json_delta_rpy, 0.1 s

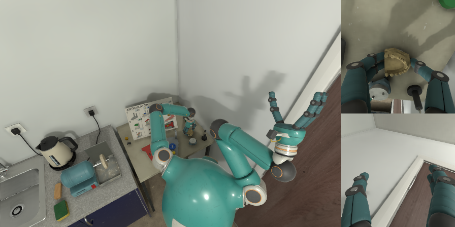R 129 -207 1682, 63 14 77, -56 -61 57, 126, tips 0 -75 146, 12 74 147, -12 74 147. L 508 217 873, 0 0 -100, 85 -53 0, 50, tips 0 33 145, 12 -33 146, -12 -34 146. Base. Camera -379 -30 2045, 63 29 -72, 37 -93 -5

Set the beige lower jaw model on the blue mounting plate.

{"left": {"position": {"x": -0.6, "y": -0.2, "z": 3.0}, "rotation": {"roll": 0.0, "pitch": 0.0, "yaw": -0.5}, "grip": 0.28, "thumb": {"thumb_x": 0.0, "thumb_y": -1.0, "thumb_z": -0.6}}}
